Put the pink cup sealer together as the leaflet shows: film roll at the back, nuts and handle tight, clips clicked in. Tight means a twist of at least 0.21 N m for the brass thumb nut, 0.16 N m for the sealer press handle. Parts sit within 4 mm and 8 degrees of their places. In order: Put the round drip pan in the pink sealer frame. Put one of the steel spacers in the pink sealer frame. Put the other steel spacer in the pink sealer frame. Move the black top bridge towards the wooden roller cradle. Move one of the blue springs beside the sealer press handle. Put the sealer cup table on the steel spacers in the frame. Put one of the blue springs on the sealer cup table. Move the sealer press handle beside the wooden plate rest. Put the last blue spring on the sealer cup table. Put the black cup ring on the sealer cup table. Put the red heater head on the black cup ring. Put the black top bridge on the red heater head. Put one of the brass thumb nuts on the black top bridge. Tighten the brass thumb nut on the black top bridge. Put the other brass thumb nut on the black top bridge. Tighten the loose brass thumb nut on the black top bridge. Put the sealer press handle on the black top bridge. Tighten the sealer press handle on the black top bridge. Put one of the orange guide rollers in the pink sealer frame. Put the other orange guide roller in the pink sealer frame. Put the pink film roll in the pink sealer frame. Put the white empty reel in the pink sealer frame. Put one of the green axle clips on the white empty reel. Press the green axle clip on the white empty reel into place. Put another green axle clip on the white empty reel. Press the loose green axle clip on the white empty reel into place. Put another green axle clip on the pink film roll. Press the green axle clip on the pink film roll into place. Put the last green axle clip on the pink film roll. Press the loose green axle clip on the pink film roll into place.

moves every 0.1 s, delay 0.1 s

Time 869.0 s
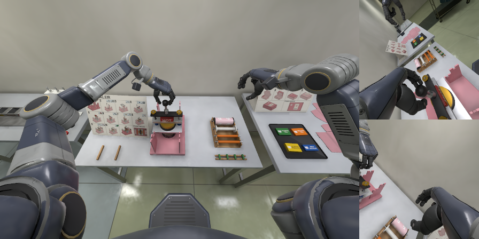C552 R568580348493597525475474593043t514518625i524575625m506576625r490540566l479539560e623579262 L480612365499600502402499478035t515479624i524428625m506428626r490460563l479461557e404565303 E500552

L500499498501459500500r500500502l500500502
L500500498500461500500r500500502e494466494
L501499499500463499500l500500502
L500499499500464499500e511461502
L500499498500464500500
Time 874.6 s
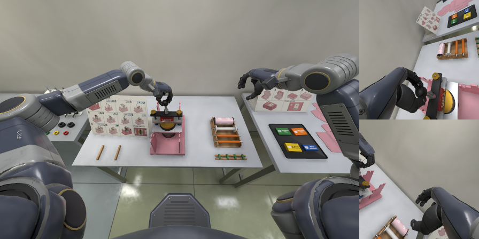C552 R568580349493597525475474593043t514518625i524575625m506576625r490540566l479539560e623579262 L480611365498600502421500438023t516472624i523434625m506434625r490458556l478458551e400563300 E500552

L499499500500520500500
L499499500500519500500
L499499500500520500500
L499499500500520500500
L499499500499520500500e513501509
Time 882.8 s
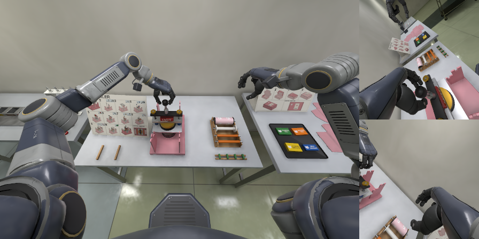C552 R567579349493597525475474593043t514518625i524575625m506576625r490540566l479539560e623579262 L480610365499600502401500490035t516478624i524428625m506428626r490460564l479461559e406568305 E500552

Lr500500502
hold
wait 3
L500500500500501500500t500492500i500507500m500509500
L500500500500502500500t500497500i500501500m500502499
L500499499500503500500t501487498i499505499m500506498r500499498l500499499
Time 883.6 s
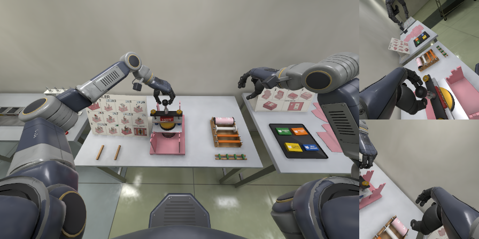C552 R568579348493597525475474593043t514518625i524575625m506576625r490540566l479539560e623579262 L481610365499600502400500491028t515475624i524432625m506432626r490460566l479461559e407568305 E500552

L499499499500505500500t500501500i500504500m500501500r500499500l500499500
L499499499500507500500i500503500m500499500
L500499499500510500500t500492498m500503499r500501500
L499500499500510500500t501479494i499507497m500509496r500500497l500500498
L499500499500509500500t501478493i499509497m499510496
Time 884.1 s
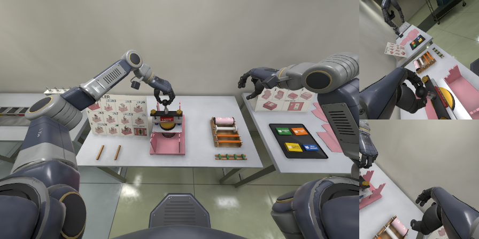C552 R567579348493597525475474593043t514518625i524575625m506576625r490540566l479539560e623579262 L480610365500600502400500505025t516474624i524433625m506433625r490460566l479460559e410568307 E500552

L500500499501506500500t501480494m499508497r500500497l501500497
L500499498t500479493i499511497m500510497r500500497
L500499498500500500500t500476492i498512497m500511497l501499498
Lt500473490i498513496m500512495r500500497l500500498
L500499499500501500500t501471489i498514496m500513495l500500498
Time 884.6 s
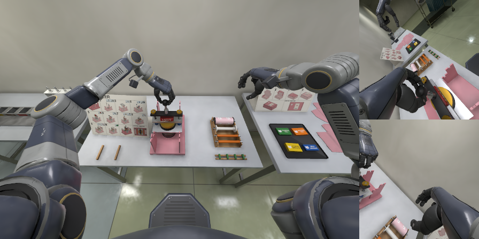C552 R568579348493597525475474593043t514518625i524575625m506576625r490540566l479539560e623579262 L480610365500600502401500511023t517472624i524434625m506434625r490460561l479460555e412568308 E500552

L499500499500505500500r500499497l500500498
L500500499500510500500r500499497l500499498
L500500498500514500500
L500500498500518500500t498472490r500499498l500499498
L499500498500520500500e522493510
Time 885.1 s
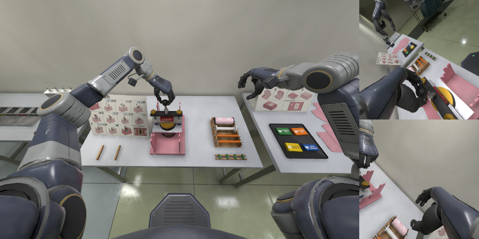C552 R568579348493597525475474593043t514518625i524575625m506576625r490540566l479539560e623579262 L480610365501600503404500527022t521471624i524433625m506435624r490459557l479459552e417568310 E500552

L499500497500520500500t494472489r499499499l500499499
L499500496500520500500t491473489r499498499
L499500496499519500500
L499500497500514501500t489473489
L499500498500508501500t487473489
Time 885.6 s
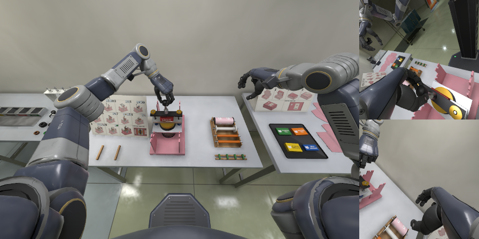C552 R567579348493597525475474593043t514518625i524575625m506576625r490540566l479539560e623579262 L481610365502600502418500557021t524470624i523433625m505436624r490457556l478458551e428565315 E500552

L499500498500505500500
L499500497500504500500t485474489
L499500498500504501500
L499500499500504501500t484473489
hold
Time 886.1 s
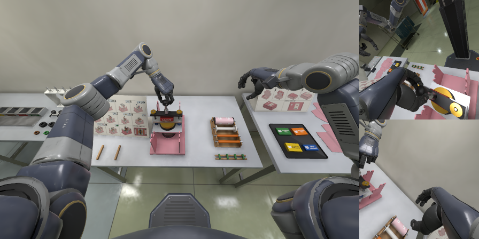C552 R568579348493597525475474593043t514518625i524575625m506576625r490540566l479539560e623579262 L481610365501600502422500563020t524470624i523434625m505435625r490457556l478458551e431564315 E500552

L500500499t483474489i499513496
hold
hold
L500499499t491480493i499508498m500511496
L500498498t496493498i499502499m500504498
